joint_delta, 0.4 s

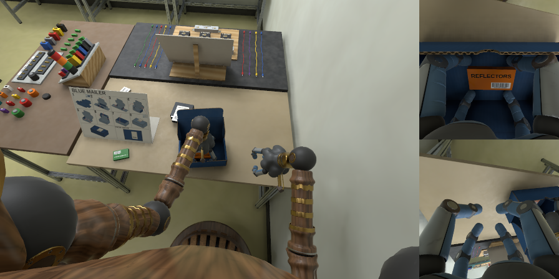R joints -16 -15 13 125 19 -90 -51, 496 -167 175, 31 28 -91, 47 78 40, 48, tips 0 -33 178, 33 0 179, 0 34 179, -34 0 179. L joints -29 6 17 86 -2 -92 -21, 573 127 21, 0 0 -100, -85 53 0, 104, tips 0 62 179, 62 0 178, 0 -62 179, -63 0 179. Torso joints 572. Base. Camera 100 10 1020, 49 8 -87, 16 -99 0

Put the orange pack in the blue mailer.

R500500500501500500500499t500500500i500500500m501501500r500501500 L501496495580502423501501t500500500i501501500m500499500r502499500 B500500500
